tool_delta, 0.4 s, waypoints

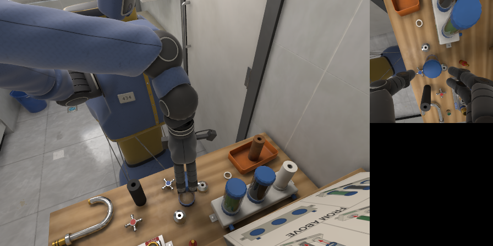R -22 520 315, 0 100 0, 12 0 -99, 75, tips 0 -50 176, 15 48 178, -15 48 178. Base. Camera 1530, -3 71 70, 100 4 0

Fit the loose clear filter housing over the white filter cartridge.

R501502545500500500488t500507499i500494500m500494500 B500500500
